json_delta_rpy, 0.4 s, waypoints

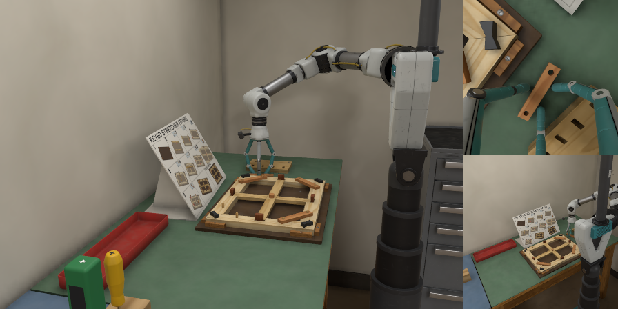R 525 -261 12, 0 0 -100, 18 -98 0, 44, tips 0 -28 199, 25 15 200, -25 14 199. Base. Camera 163 1333 556, 28 -92 -27, -96 -28 -2

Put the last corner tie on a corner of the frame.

{"arm": {"position": {"x": -0.6, "y": 0.5, "z": -1.9}, "rotation": {"roll": 0.0, "pitch": -0.1, "yaw": 0.0}, "grip": 0.20, "thumb": {"thumb_x": 0.0, "thumb_y": 4.2, "thumb_z": 0.0}, "index": {"index_x": -4.1, "index_y": -2.9, "index_z": -0.2}, "middle": {"middle_x": 4.1, "middle_y": -1.9, "middle_z": -0.1}}, "base": {"forward": 0.0, "left": -0.1, "turn_left": 0.0}}
